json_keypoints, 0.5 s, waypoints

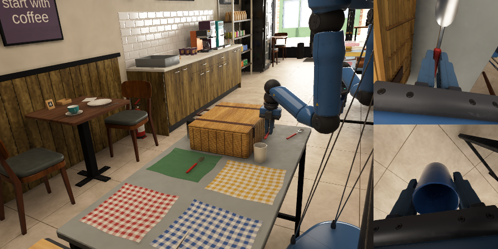R 330 -421 904, -1 0 -100, 19 98 0, 59. L 359 165 903, 5 2 -100, -89 -45 -5, 11. Base. Camera -510 1225 1451, 78 -52 -34, -57 -82 -7
{"right": {"points": [330.3, -420.6, 1023.7, 322.1, -459.7, 903.8, 337.3, -382.0, 903.6]}, "left": {"points": [353.3, 163.0, 1022.5, 345.5, 158.1, 901.9, 373.3, 172.1, 903.5]}, "base": [0.0, 0.0, 0.000]}

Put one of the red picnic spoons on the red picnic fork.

{"right": {"points": [328.7, -418.9, 1024.4, 321.8, -457.1, 904.6, 336.4, -382.1, 904.2]}, "left": {"points": [298.2, 344.9, 1038.1, 286.4, 339.2, 918.0, 311.1, 350.8, 918.1]}, "base": [0.0, -0.1, 0.000]}
